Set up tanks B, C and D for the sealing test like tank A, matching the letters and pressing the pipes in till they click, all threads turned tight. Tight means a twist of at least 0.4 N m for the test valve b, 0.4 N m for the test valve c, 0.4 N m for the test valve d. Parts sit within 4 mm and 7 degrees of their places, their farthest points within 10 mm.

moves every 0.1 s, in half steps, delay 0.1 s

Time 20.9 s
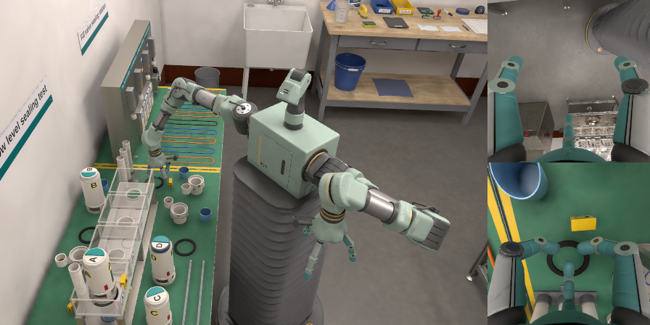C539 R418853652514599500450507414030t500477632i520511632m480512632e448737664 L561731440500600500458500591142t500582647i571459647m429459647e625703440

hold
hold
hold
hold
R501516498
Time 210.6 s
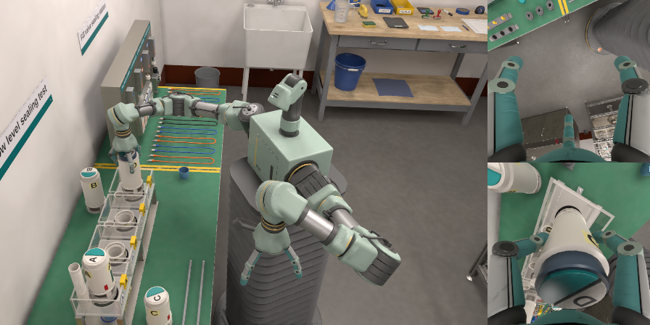C539 R394789598501600500600499494074t500458645i540524646m461524646e444745646 L524731430500600500484500599142t500582647i571459647m429459647e585703414

R504504502500530500500
R504504502500544500500
R504504502500550500500
R504504502500552500500
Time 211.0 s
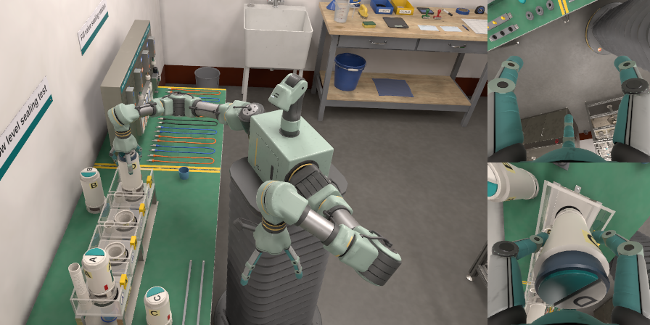C539 R394789599501600500598499479074t500458645i540524646m461524646e444745646 L525731430500600500484500599142t500582647i571459647m429459647e585703414

R504504502500554500500
R504502502500554500500t500539485i447473469
R504502502500554500500
R504502502500554500500
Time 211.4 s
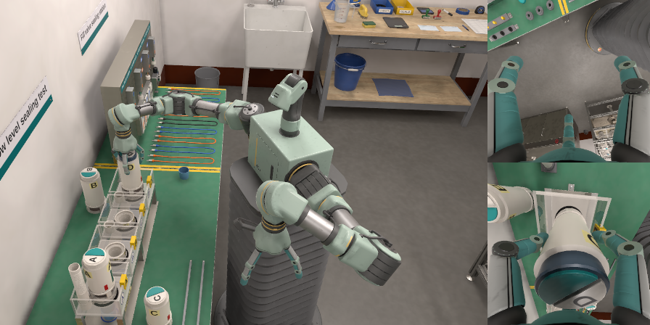C539 R394789599500600499588499453074t500458645i540524646m461524646e445743647 L525731430500600500484500599142t500582647i571459647m429459647e585703414

R504502502500554500500
R504502502500554500500
R504502502500554500500
R504502502500552500500
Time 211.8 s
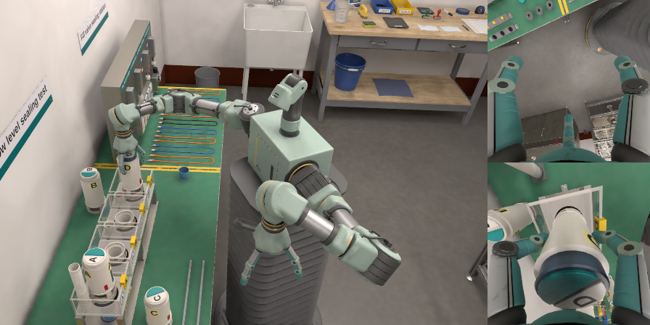C539 R395789599500600499572499431074t500458645i540524646m461524646e445742648 L525731430500600500484500599142t500582647i571459647m429459647e585703414

R504502502500554500500
R504502502500554500500
R504502502500554500500
R504502502500554500500t500538485i447474469m551472469
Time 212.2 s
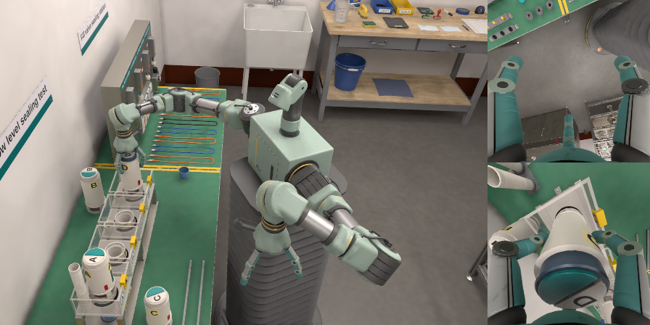C539 R395789599500600499551499414074t500458645i540524646m461525646e445740648 L525731430500600500484500599142t500582647i571459647m429459647e585703414

R504502502500554500500
R504502502500554500500
R504502502500554500500
R504500502500556500500
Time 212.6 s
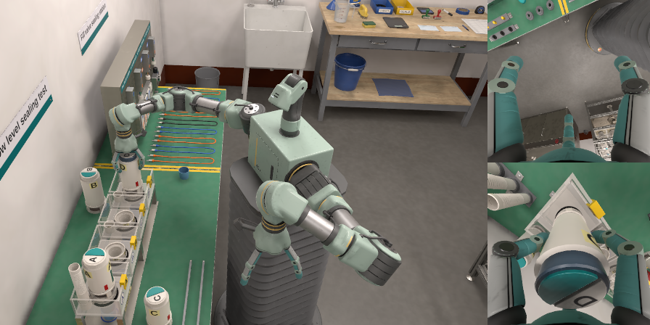C539 R395790599500600499526499403074t500458645i541523646m462525646e445739649 L525731430500600500484500599142t500582647i571459647m429459647e585703414

R504500502500554500500
R504500502500542500500i445476469m550470469
hold
Rt500537486i442480469m545466470
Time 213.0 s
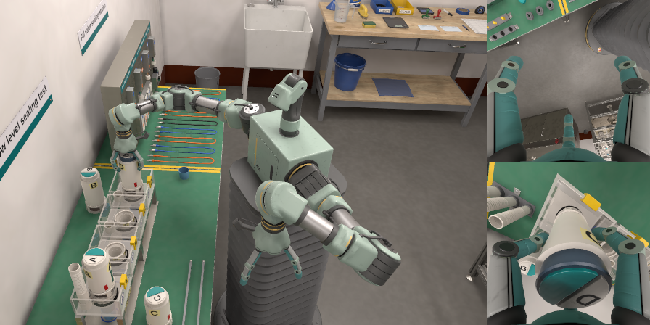C539 R395790599500600500503500400074t500459645i545520646m466529645e445738649 L524731430500600500484500599142t500582647i571459647m429459647e585703414

Ri440482469m543464471
hold
Rt500536487i440484470m542463471
Rm541463471
Ri440485470m541462471
hold
Ri439486469m541462471
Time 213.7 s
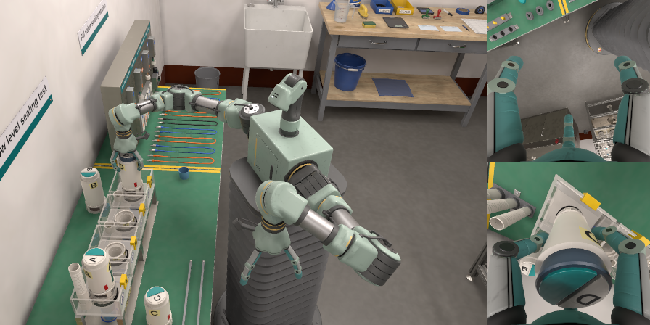C539 R395790599500600500502500400074t500458645i545520646m466528645e445738649 L524731430500600500484500599142t500582647i571459647m429459647e586703414

hold
Ri439487469m541461471
R505502503t501528492i447485477m537468479
Rt500510498i481494497m513489497
Rt500499500i501500500m500501500
Rt500498500i501501500m498501500
Rt500497500i502502500m498500500
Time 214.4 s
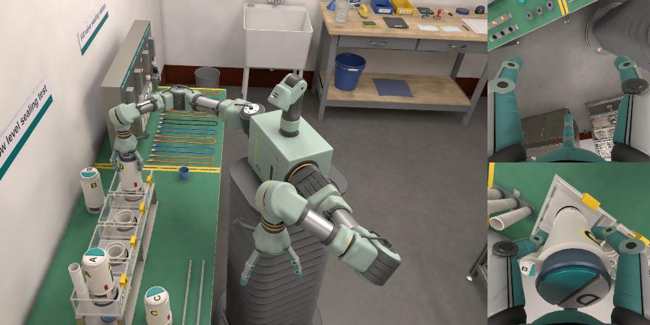C539 R395790599500600500501500400076t500457646i546520646m465529646e445738649 L524731430500600500484500599142t500582647i571459647m429459647e586703414

Rt500497500i503503500m497500500
Rt500490501i505507501m492500501
R502498501t500492501i502506501m491500501
Ri498503501m492497501
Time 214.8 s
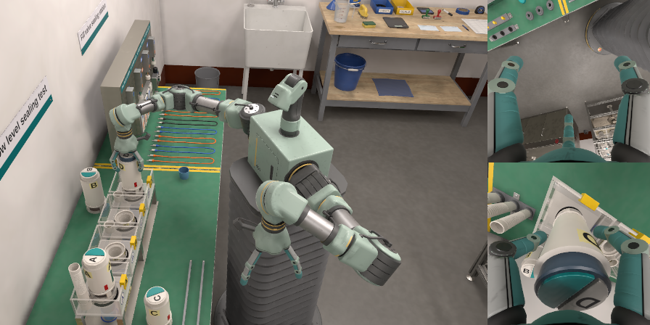C539 R395790599500600499498499400086t500452646i549523646m460531646e445738649 L524731430500600500484500599142t500582647i571459647m429459647e585703414

Ri497501500m497497500
R502494501t500499500
R502476501m500499500
R502450501
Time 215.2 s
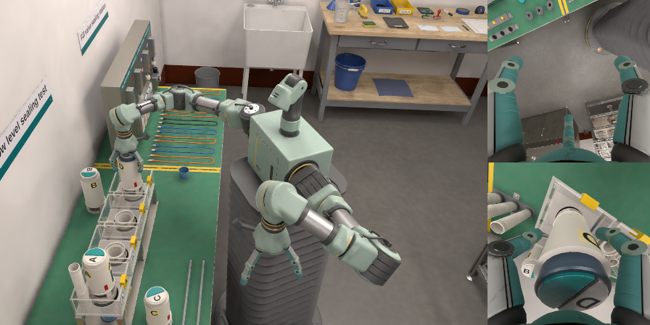C539 R395790599500600499497499400092t500447647i548527647m453528647e445738649 L524731430500600500484500599142t500582647i571459647m429459647e585703414

R502412501
R506384505t500504500i497499500m504497500
R524380528503506504500t500512500i490495500m510494500
R547398558505512507500m510494500
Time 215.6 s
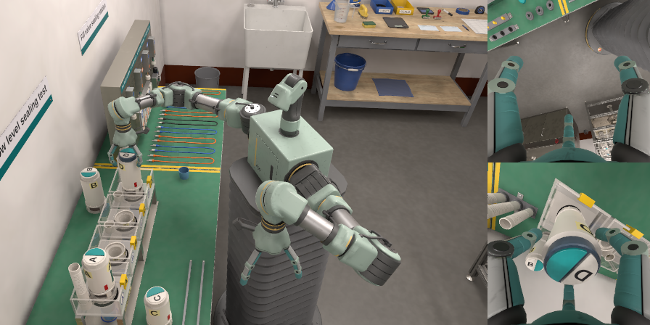C539 R395780599500600499497499400091t500447647i547527647m454527647e445733649 L524731430500600500484500599142t500582647i571459647m429459647e585703414

R569442590508520511500t500505500i494497500m505497500
R583486609510524512500t500513497i483490496m517490496
R587532615511526513500t500515497i481489495m519489495
R583564609511524513500t500516497i482489495m519489495
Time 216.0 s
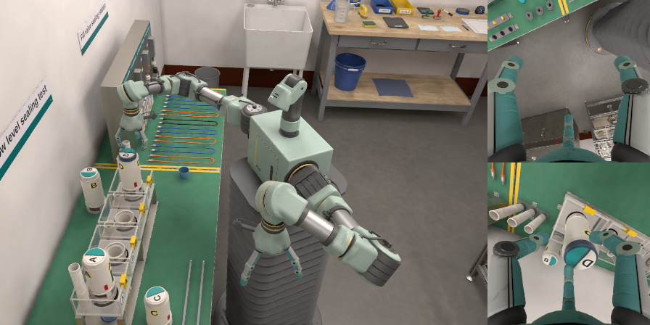C539 R403769610495600503489502401067t500459646i536521646m464521646e452727659 L524731430500600500484500599142t500582647i571459647m429459647e585703414

R577590599511522510500t500494502i507504502m492504502
R570604590511520510500
R565614583509520509500
R564618581509518509500m494504501
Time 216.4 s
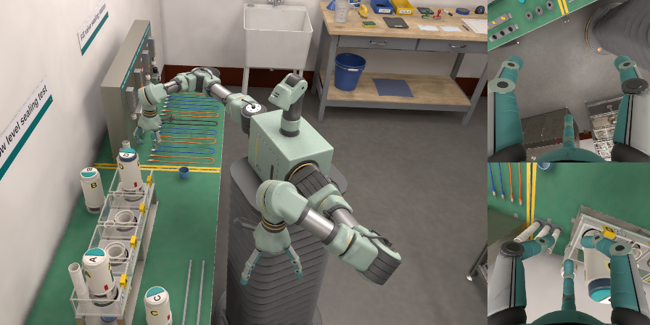C539 R416783628489599511475508403058t500462646i531518646m468518646e471729675 L524731431500600500484500599142t500582647i571459647m429459647e585703414

R562620580509518509500
R562622580510516507500
R562622580510516507500
R562622580510516507500
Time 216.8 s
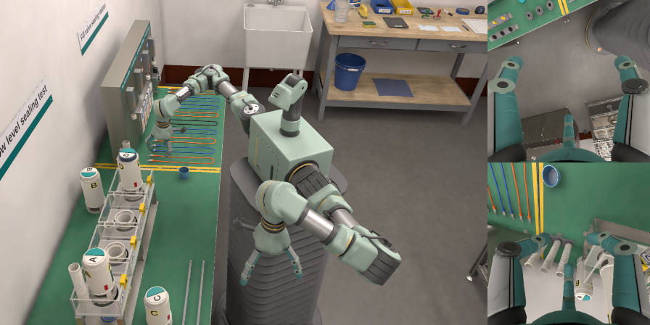C539 R423799639486598516466510406064t500460647i534520646m465520646e479728680 L524731431500600500484500599142t500582647i571459647m429459647e585703414

R562622580510518507500
R562622580510518507500
R561622579510518507500
R560618576510516507500
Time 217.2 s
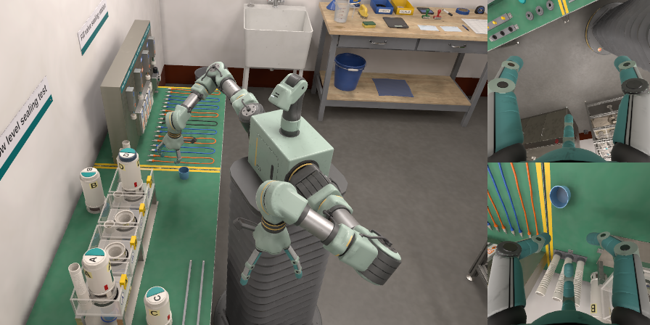C539 R432818651485596522457514411064t500460647i534520646m465520646e484728682 L524731431500600500484500599142t500582647i571459647m429459647e585703414

R553602568508514506500
R542580553506512505500
R529552535505508503500
R518532521
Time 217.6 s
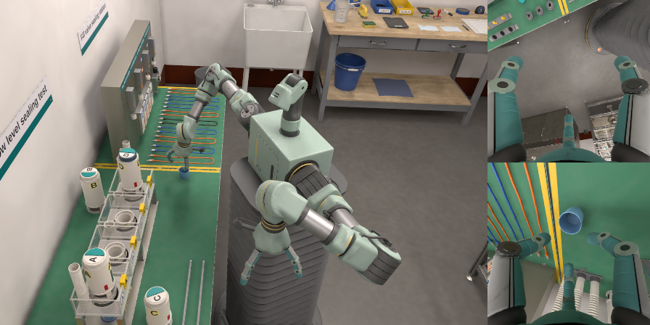C539 R441837663483594528449516416064t500460647i534520646m465520646e483730682 L524731431500600500484500599142t500582647i571459647m429459647e585703414

hold
R506506505
hold
hold
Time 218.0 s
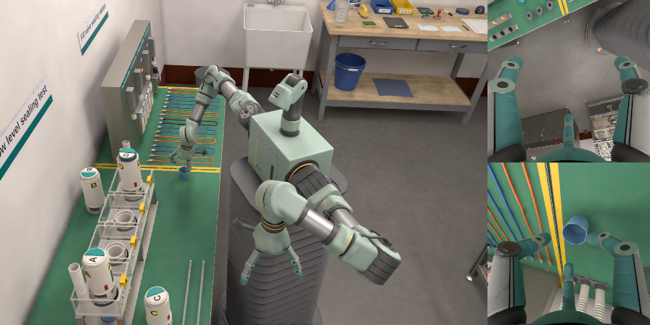C539 R442840665484594530448517417064t500460647i534520646m465520646e483731681 L524731431500600500484500599142t500582647i571459647m429459647e585703414

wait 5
R501498498
hold
hold
R505520498
R507544499
R508566497
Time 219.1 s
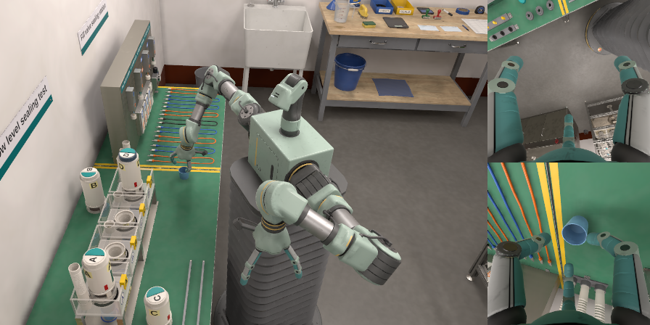C539 R442840665484594530448517417064t500460647i534520646m465520646e482731681 L524731431500600500484500599142t500582647i571459647m429459647e585703414

R505572498501500503500
R503558499
R502538501
R502518501
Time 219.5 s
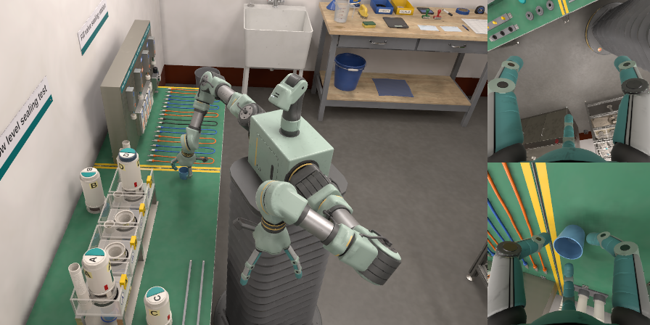C539 R443851665483594530448517417064t500460647i534520646m465520646e477737678 L524731431500600500484500599142t500582647i571459647m429459647e585703414

hold
hold
Rt500504500i497498500m503498500
Rt500512500i490494500m510494500
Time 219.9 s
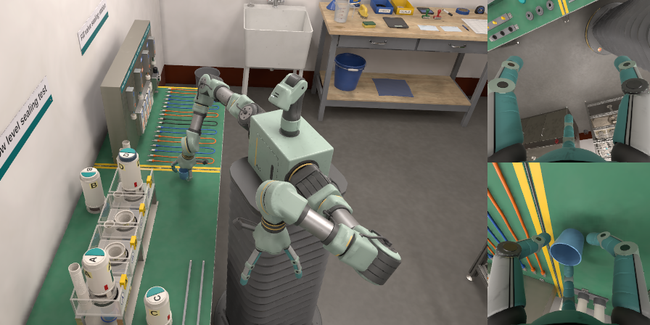C539 R443853665483594530447517417064t500460647i534520646m465520646e476739677 L524731431500600500484500599142t500582647i571459647m429459647e585703414

Rt500512500
Rt500512500i490494500m510494500
Rt500501499i499500499m501499499
Rt500504498i497498498m505496498
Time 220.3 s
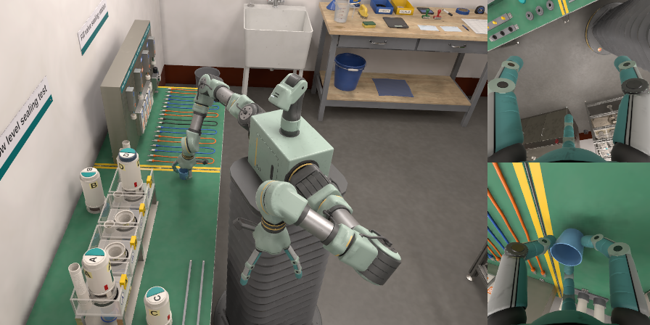C539 R443853665483594530448517417046t500469647i526515647m471517647e476739677 L524731431500600500484500599142t500582647i571459647m429459647e585703414

Rt500505497i496498498m507495497
Rt500507498i494497499m508494498
Ri495497499
hold
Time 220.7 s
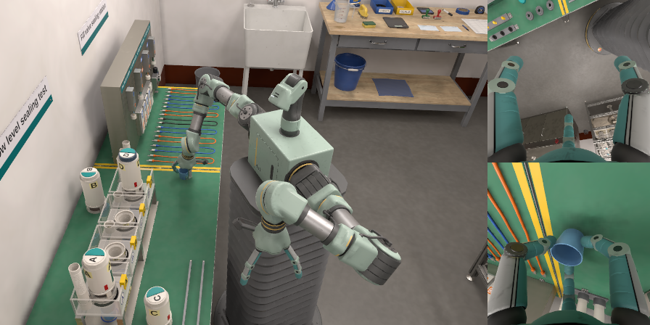C539 R443853665483594530448517417045t500470646i525515646m472517647e476739677 L524731431500600500484500599142t500582647i571459647m429459647e585703414

hold
R502484501
R502470496
R501454471
R502450440
R500458403
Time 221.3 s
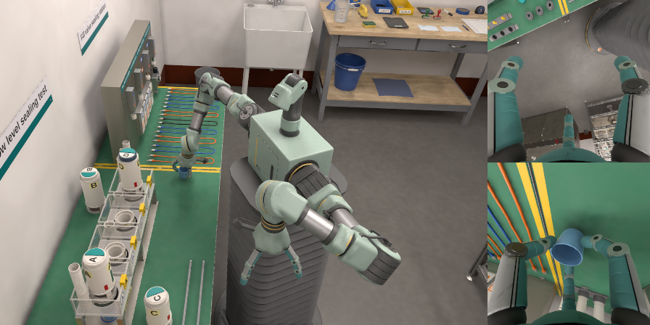C539 R443850664483594530448517417045t500470646i525514646m472517647e477737678 L524731431500600500484500599142t500582647i571459647m429459647e585703414

R499470376
R498482357e437546456
R499488351i495498498m506493497e424552443
R498490348500500500500e417556430
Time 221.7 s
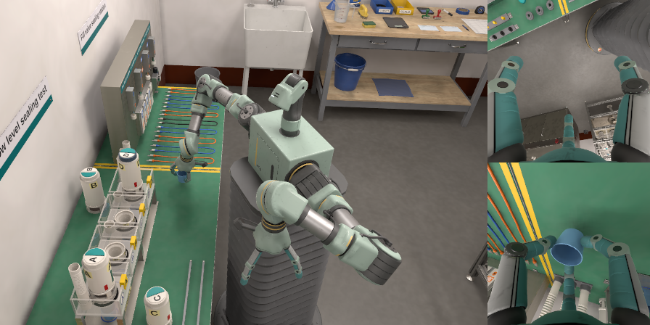C539 R443845647483594530447517417045t500470646i525514646m472517647e473740675 L525731431500600500484500599142t500582647i571459647m429459647e585703414

R498490348e413558416
R498490348
R498490348
R499492349
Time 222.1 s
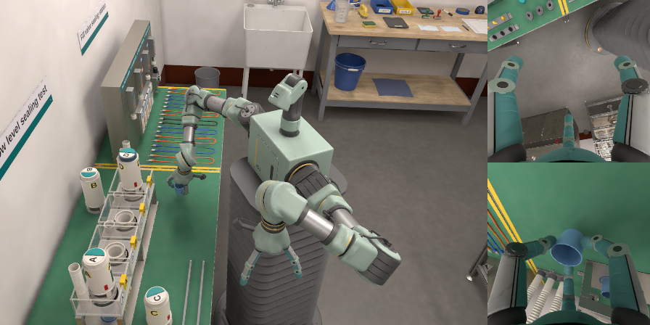C539 R442844624483594530447517417045t500470647i525515646m471516646e460749664 L524731430500600500484500599142t500582647i571459647m429459647e585703414

R499492349
R499492349
R499492351
R499494367
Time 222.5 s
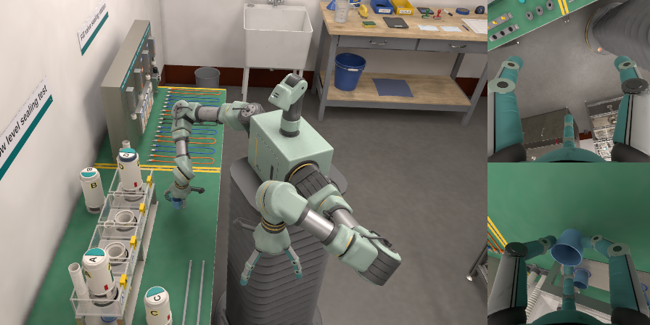C539 R442843601483594530448517417045t500470647i525515646m471516646e448757646 L524731430500600500484500599142t500582647i571459647m429459647e585703414

R500494392
R500496430
hold
R502498488
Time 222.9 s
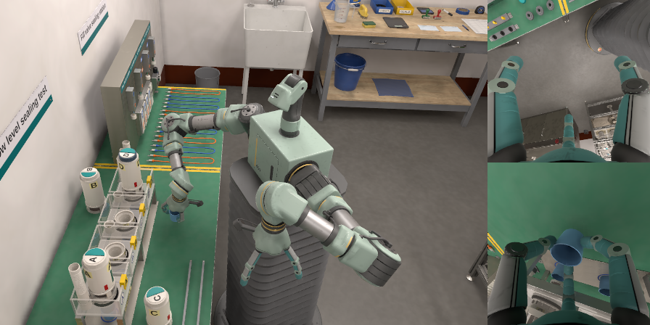C539 R442842582483594530448517417045t500470647i525515646m471516646e441761629 L524731430500600500484500599142t500582647i571459647m429459647e585703414

hold
hold
hold
Ri497497499m508494498
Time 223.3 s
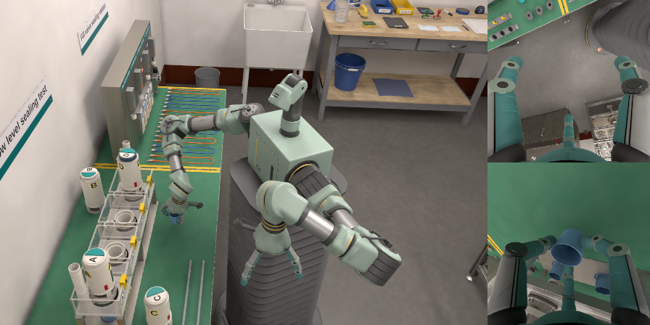C539 R442842580483594530447517417045t500470647i525515646m471516646e440761627 L525731430500600500484500599142t500582647i571459647m429459647e585703414

hold
hold
R502498505
hold
hold
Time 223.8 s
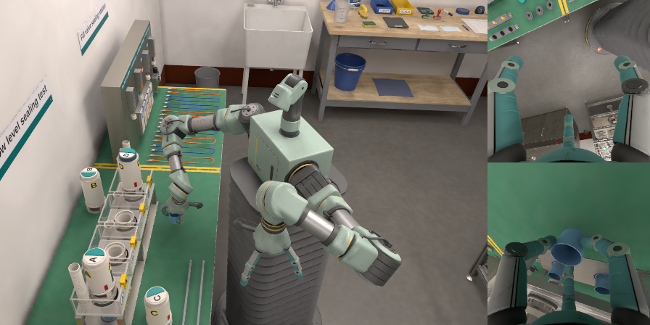C539 R442842580483594530448517417045t500470647i525514646m472517646e440761627 L525731430500600500484500599142t500582647i571459647m429459647e585703414

hold
hold
hold
B499498506
R502498501 B496496516
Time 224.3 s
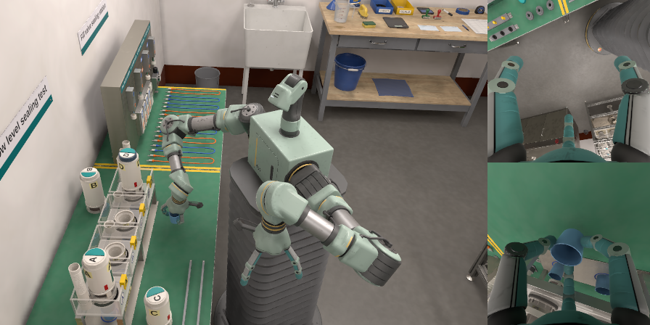C539 R442842581483594530448517417045t500470647i525514646m472517646e440761627 L525731430500600500484500599142t500582647i571459647m429459647e585703414

B493493529
B491490540
B489486551
B486484561
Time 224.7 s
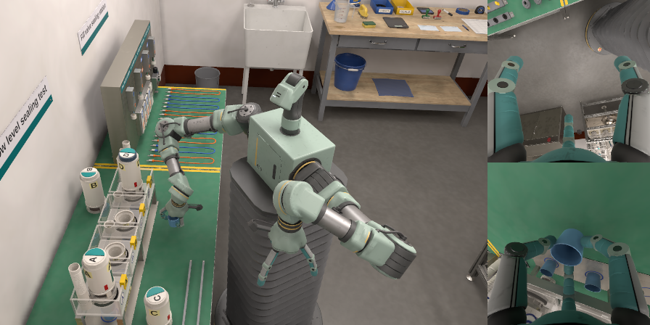C539 R441842575480594529455517412045t500470647i525514646m472517646e436761622 L537731432500600500475500597142t500582647i571459647m429459647e597703420

B485482569
B484480575
Ri497499499 B483478579
B482478582
